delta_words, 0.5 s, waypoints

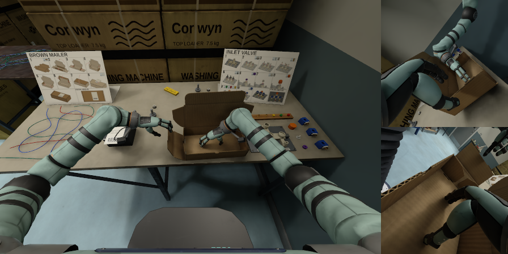R 104 589 374, -2 100 1, -100 -2 -9, 81, tips 14 -6 102, 18 89 104, 3 90 105. L -110 464 354, 45 89 9, -88 46 -13, 44, tips 12 -11 104, 17 -68 106, 3 -68 105. Base. Head 0 49. Camera 1482, 0 77 64, 100 0 0

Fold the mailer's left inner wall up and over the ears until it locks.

R right 1 down 12 tipright 2t502500500i500501500m499502501 L left 27 down 5 near 2 tipaway 1 ccw 3 tipright 8 close 4t500498499i500502500m500502499 B500500500
